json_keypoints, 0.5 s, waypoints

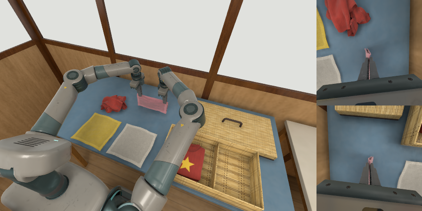R 767 -102 924, 12 0 -99, -99 0 -12, 4. L 766 99 925, 12 0 -99, 99 0 12, 4. Base. Camera 59 -334 1658, 64 26 -72, 38 -92 1
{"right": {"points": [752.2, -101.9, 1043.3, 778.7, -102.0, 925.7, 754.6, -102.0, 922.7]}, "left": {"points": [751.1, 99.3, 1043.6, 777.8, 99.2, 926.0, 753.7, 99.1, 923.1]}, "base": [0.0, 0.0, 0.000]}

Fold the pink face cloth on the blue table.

{"right": {"points": [755.1, -102.3, 1046.7, 780.8, -102.4, 929.1, 761.0, -102.4, 926.4]}, "left": {"points": [754.5, 99.9, 1047.4, 780.2, 99.7, 929.8, 760.4, 99.7, 927.1]}, "base": [0.0, 0.1, 0.000]}
